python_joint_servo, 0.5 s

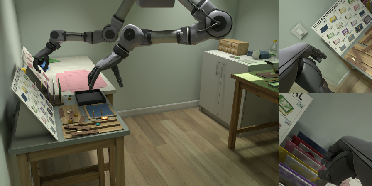R joints 25 2 68 16 -56 -22, 627 -256 185, 4 2 -100, 96 29 5, 14, tips 15 33 125, 22 61 125, 5 61 125, -11 40 66, -27 38 59. L joints -56 25 143 -1 -51 26, 217 314 266, 0 0 -100, -100 0 0, 96, tips 15 12 123, 26 -105 124, 5 -106 125, -16 -106 122, -40 -102 103. Torso joints 784. Base. Camera 161 1346 595, -7 -94 -33, -100 7 0
right.servo_j([0.435, 0.040, 1.195, 0.276, -0.975, -0.376])
right.gripper.move(0.014)
right.move_thumb(0.015, 0.033, 0.125)
right.move_index(0.022, 0.061, 0.125)
right.move_middle(0.005, 0.061, 0.125)
right.move_ring(-0.011, 0.040, 0.066)
right.move_little(-0.027, 0.038, 0.059)
left.servo_j([-0.969, 0.445, 2.498, -0.025, -0.888, 0.460])
left.gripper.move(0.096)
left.move_thumb(0.015, 0.012, 0.123)
left.move_index(0.026, -0.105, 0.124)
left.move_middle(0.005, -0.106, 0.125)
left.move_ring(-0.016, -0.106, 0.122)
left.move_little(-0.040, -0.102, 0.103)
torso.move(0.784)
base.move(0.000, 0.000, 0.000)

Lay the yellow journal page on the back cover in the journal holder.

right.servo_j([0.441, 0.036, 1.176, 0.262, -0.951, -0.358])
right.move_thumb(0.015, 0.032, 0.125)
right.move_index(0.022, 0.062, 0.126)
right.move_little(-0.027, 0.038, 0.060)
left.servo_j([-0.969, 0.446, 2.498, -0.024, -0.888, 0.460])
